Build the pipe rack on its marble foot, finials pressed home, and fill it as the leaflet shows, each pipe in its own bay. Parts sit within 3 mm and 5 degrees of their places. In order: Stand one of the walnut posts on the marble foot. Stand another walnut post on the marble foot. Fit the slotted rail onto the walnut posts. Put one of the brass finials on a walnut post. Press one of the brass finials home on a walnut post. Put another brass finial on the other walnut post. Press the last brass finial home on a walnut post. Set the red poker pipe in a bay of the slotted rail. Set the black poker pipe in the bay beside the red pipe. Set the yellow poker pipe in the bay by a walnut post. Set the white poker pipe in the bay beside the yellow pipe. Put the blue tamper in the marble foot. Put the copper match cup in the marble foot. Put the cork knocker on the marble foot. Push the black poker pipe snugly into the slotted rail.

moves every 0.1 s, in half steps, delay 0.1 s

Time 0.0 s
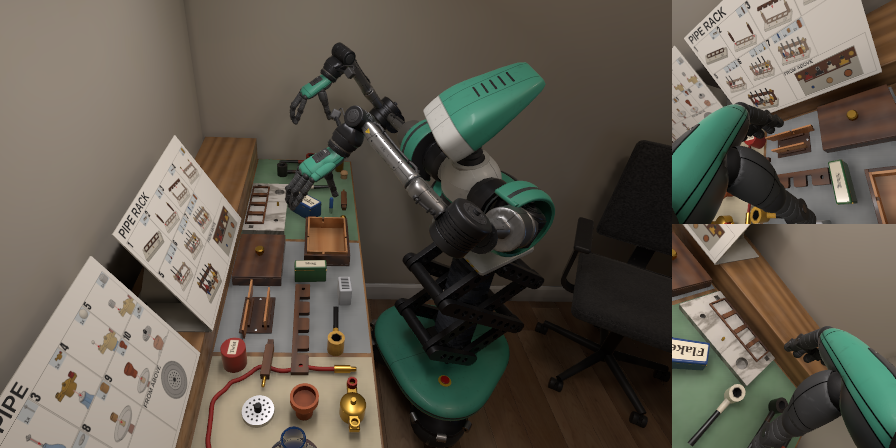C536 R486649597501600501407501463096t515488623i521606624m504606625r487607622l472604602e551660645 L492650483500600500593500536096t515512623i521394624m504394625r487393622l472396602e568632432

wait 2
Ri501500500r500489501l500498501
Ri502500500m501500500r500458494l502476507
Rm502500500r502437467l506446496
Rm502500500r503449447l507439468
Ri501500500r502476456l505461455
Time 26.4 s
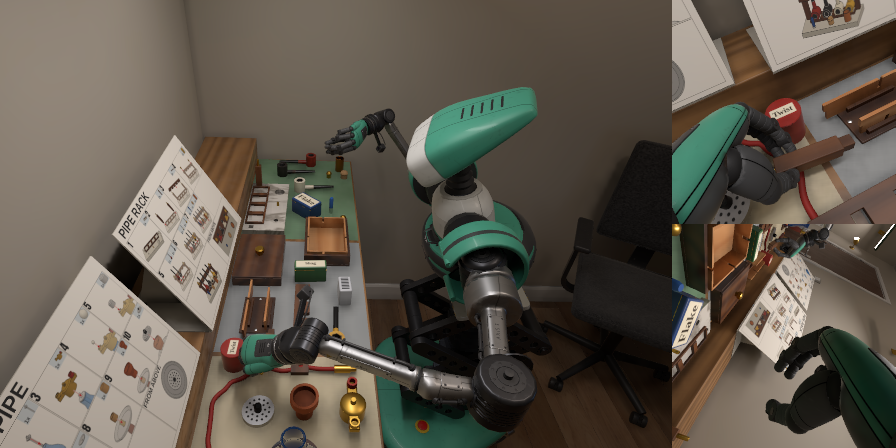C536 R501663577403525493506495400032t515523624i523570625m507570625r490540566l479539560e598709592 L470699406502594534600501490015t515469624i523439625m506439625r490458556l478459551e573660358

L491396544472526504500t503476491i499513495m500511495
L492398546472528504500t503474490i498514495m500513494
L493400548472528504500t502477491i498512495m500511495e432478523
L490412554473528506500t502479493i498511496m500509496
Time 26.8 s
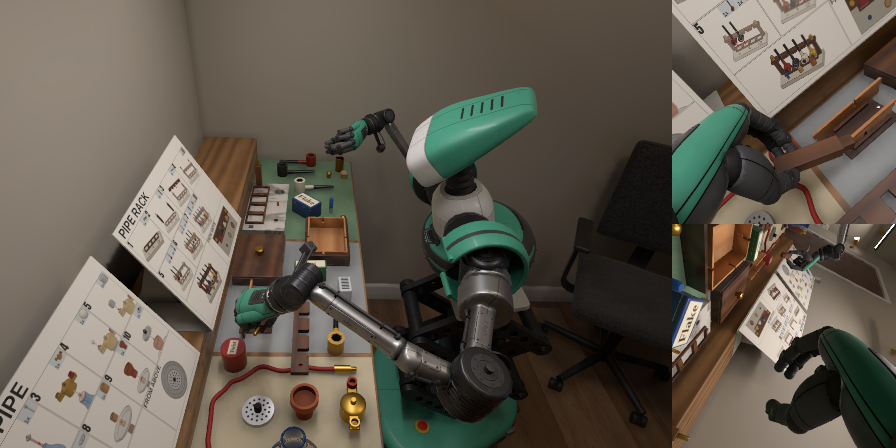C536 R501663577403525493506495400032t515523624i523570625m507570625r490540566l479539560e598709592 L468679414504599515596500472014t515469624i523439625m507439625r490457556l478458551e560658361

L489430567473528510500t501482494i499510497m499508497
L485458584474528512500
L482480597475528514500
L480494609475528514500
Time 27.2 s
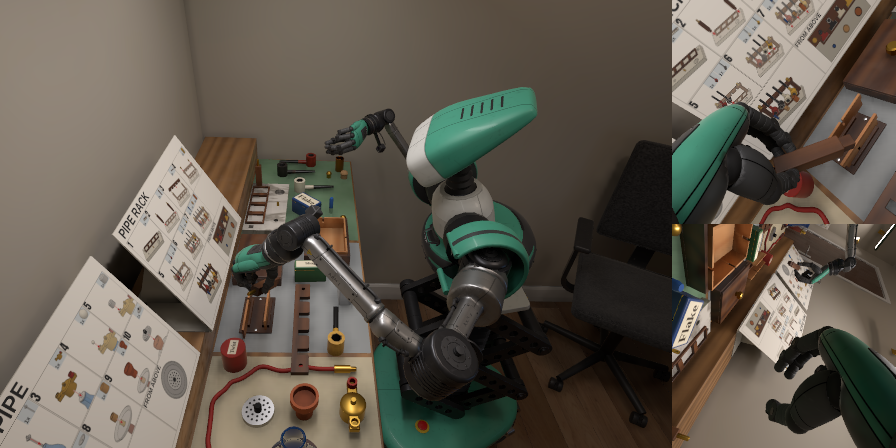C536 R501663577403525493506495400032t515523624i523570625m507570625r490540566l479539560e598709592 L465669429497600496589501454015t515469624i523439625m506439625r490457556l478458551e547654368

L479500611474528515500e431482555
L482500612475528516500
L483498609477528520500t502480493m500509496
L483502609480528520500t502478492i498512496m500511495
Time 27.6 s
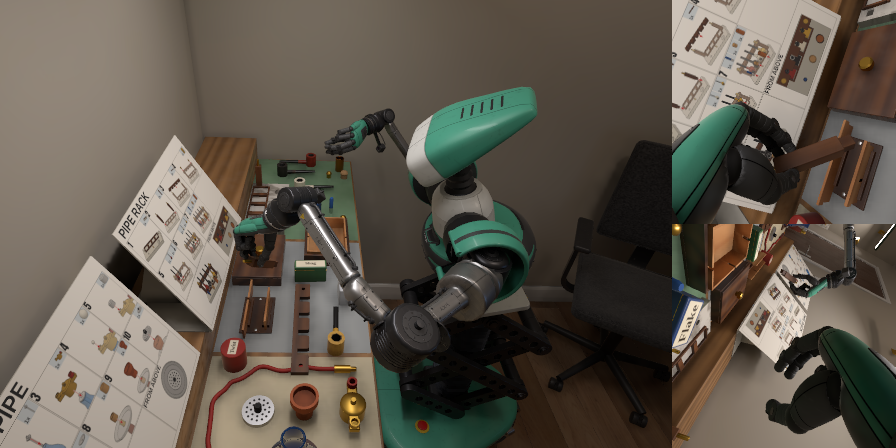C536 R501663577403525493506495400032t515523624i523570625m507570625r490540566l479539560e598709592 L461669451484597480578500437015t515469624i523439625m506439625r490457556l478458551e533651380

L480502609480528520500t502475490i498513495m499512494
L481502610480528520500t503474490i498514495m499513494e454484566
L483500609481528522500
L484500608482528524500
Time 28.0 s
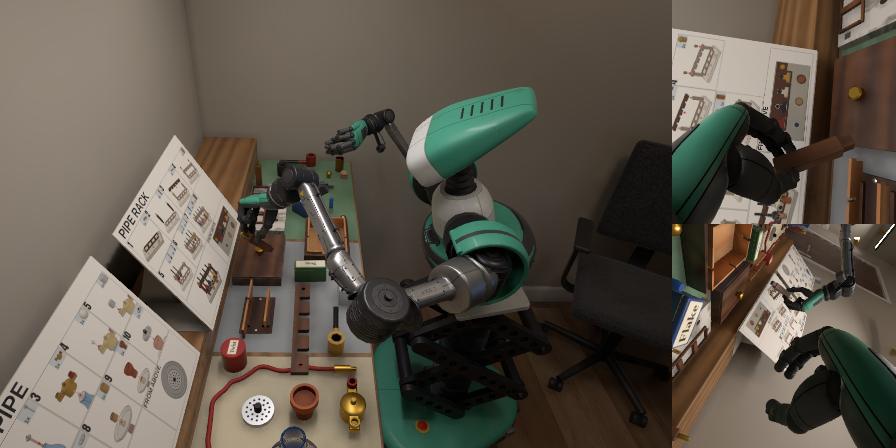C536 R501663577404525493506495400032t515523624i523570625m507570625r490540566l479539560e598709592 L456669472467590472564500423014t515469624i523439625m506439625r490457556l478458551e523648394

L483500606485528524500
L483502606486528526500
L482502605487528528500e477492567
L482504605487528528500e479494571
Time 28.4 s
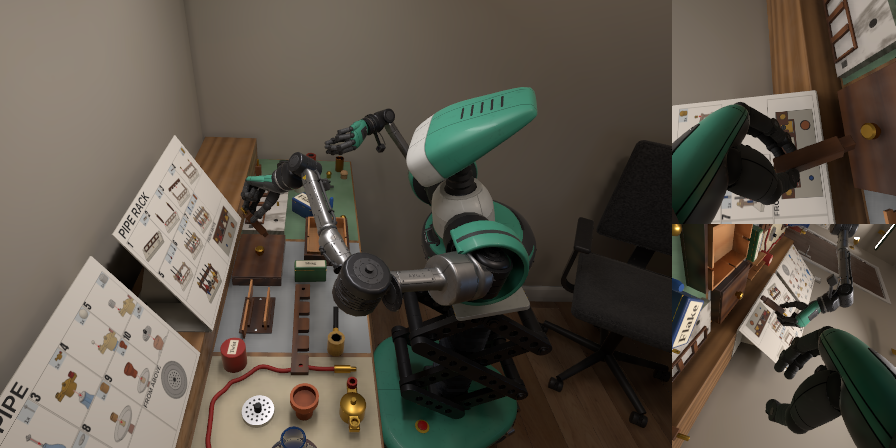C536 R501663577403525493506495400032t515523624i523570625m507570625r490540566l479539560e598709592 L451669496444578471546501411014t515469624i523440625m507439625r490457556l478458551e517647408

L482502605489528527500e484494570
L482504605489528527500
L481502603490528528500
L483514595492528529500
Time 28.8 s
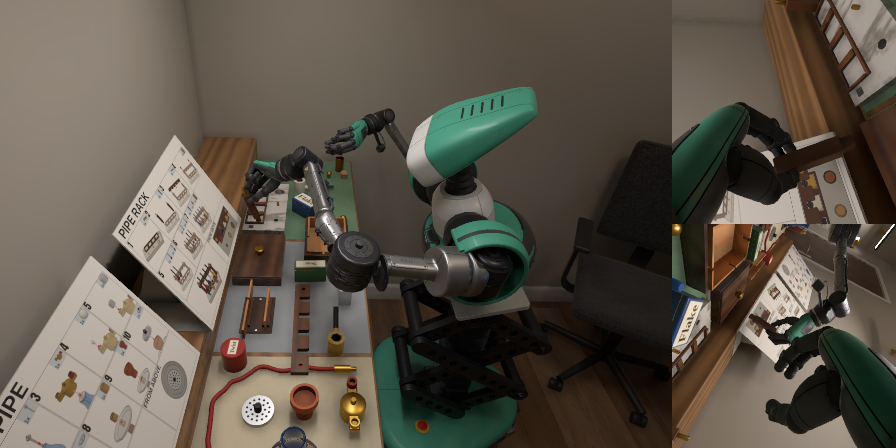C536 R501663577403525493506495400032t515523624i523570625m507570625r490540566l479539560e598709592 L447670515428566476531500405014t515469624i523440625m507439625r490457556l478458551e514647423

L484532582495530529500
L487558564495528529500
L490578547497528528500
L493580533498524523500e497548499
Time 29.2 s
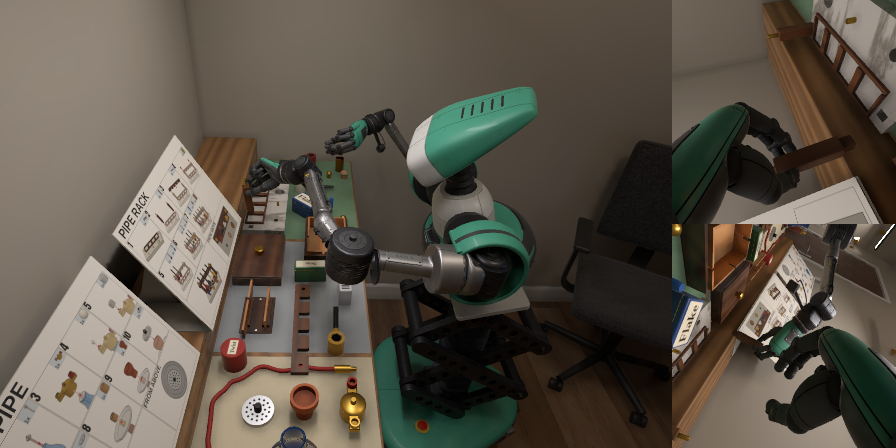C536 R501663577404525493506495400032t515523624i523570625m507570625r490540566l479539560e598709592 L444679529414549489512500401014t515469624i523440625m507439625r490457556l478458551e513654430

L495562518499518517500e498536497
L497536509499510510500
L499514503501504504500t502481493i499510496m499508496
Lt501482494m499508497
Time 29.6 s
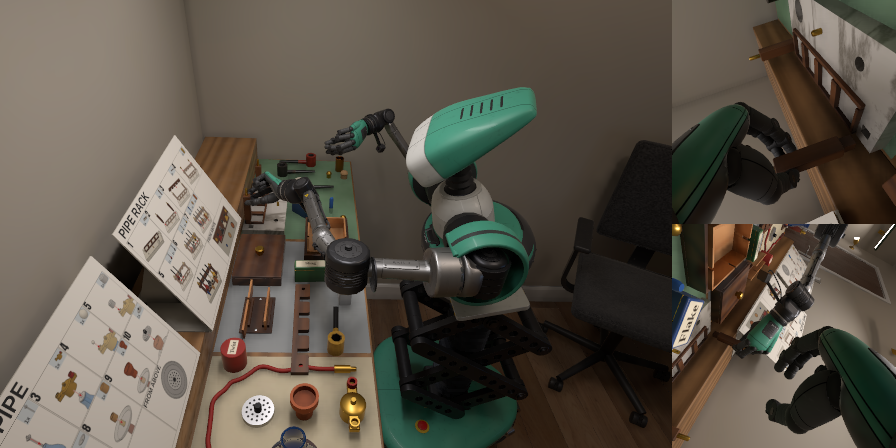C536 R501663577403525493506495400032t515523624i523570625m507570625r490540566l479539560e598709592 L444687533409542497504500400014t515469624i524440625m506439625r490457556l478458551e513659430

hold
Li498509497
hold
hold
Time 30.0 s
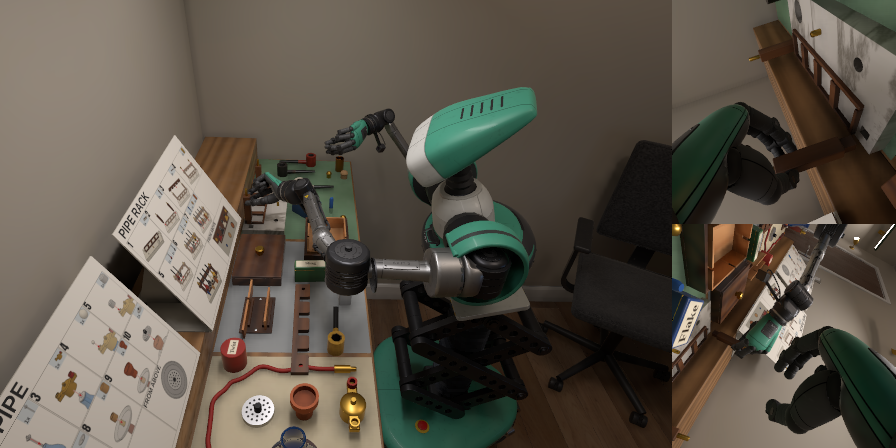C536 R501663577403525493506495400032t515523624i523570625m507570625r490540566l479539560e598709592 L444687533409542497504500400015t514469624i524439625m506439625r490457556l478458551e513659429

L502500499
L502502499501500502500
L502504499503502501500
L504506499504504502500
